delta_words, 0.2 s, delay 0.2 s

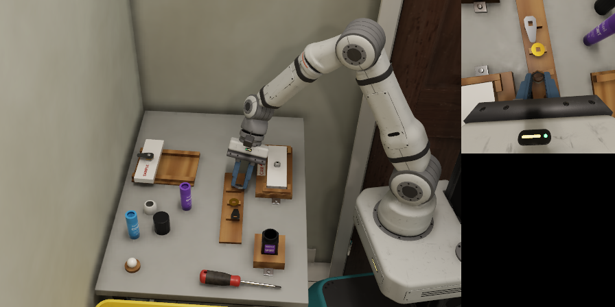R 27 1230 1192, -23 85 -47, -97 -18 15, 23. Camera 1262, 0 68 73, 100 0 0

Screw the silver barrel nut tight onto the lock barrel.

R right 25 up 39 away 15 tipaway 8 tipright 4 close 23
